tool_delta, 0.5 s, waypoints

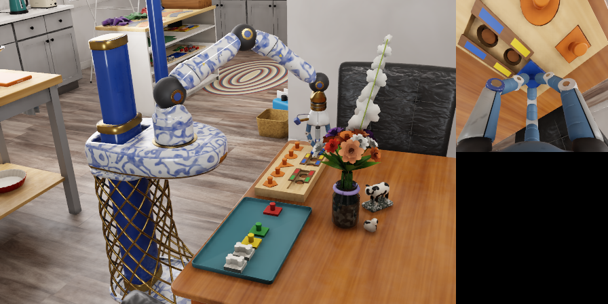R 303 804 1834, 0 100 1, 19 -1 98, 14, tips 0 -14 146, 13 7 146, -14 8 146. Base. Camera 1604, -2 41 91, 100 6 0

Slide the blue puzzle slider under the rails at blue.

R500500508500500502486t500507497i492496496m509495496 B500500500
